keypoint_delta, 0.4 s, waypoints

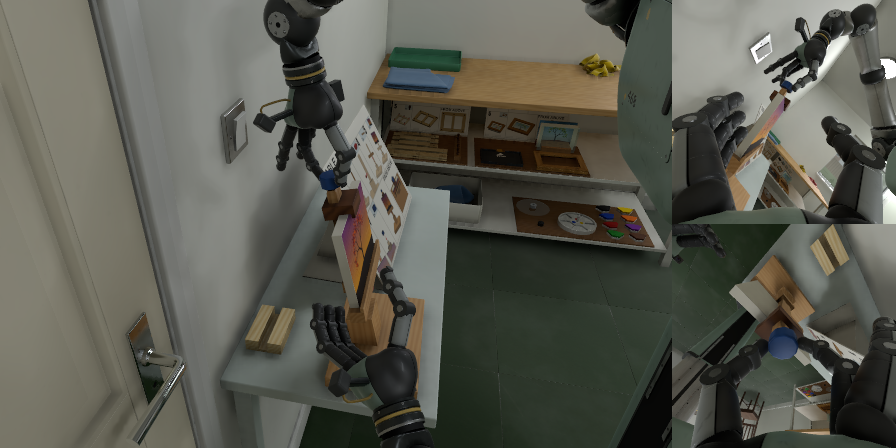R -10 366 714, 21 98 -5, -65 18 74, 32, tips 0 -27 144, 23 97 134, 0 23 146, -23 99 133. L 32 460 526, -28 -41 87, 71 -70 -11, 90, tips 0 55 145, 23 -53 147, 0 -53 147, -23 -52 147. Base. Camera 727, 0 54 84, 100 0 0

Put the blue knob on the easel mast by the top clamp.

R500500500479504506518495495t500506499i500489507m500493498r500491507 L500500500503497500496503501t500500500i500500500m500500500r500500500 B500500500
